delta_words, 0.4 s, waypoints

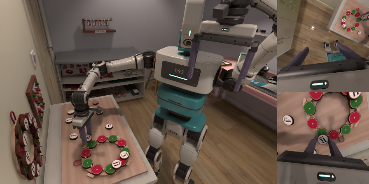R -254 659 638, 0 100 0, -20 0 -98, 48. L 238 209 456, 0 100 0, -82 0 57, 128. Base. Camera 745, 2 49 87, 100 -4 0

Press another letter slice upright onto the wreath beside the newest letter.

R right 86 down 3 near 116 cw 4 close 10 L right 0 tipaway 0 B500500500
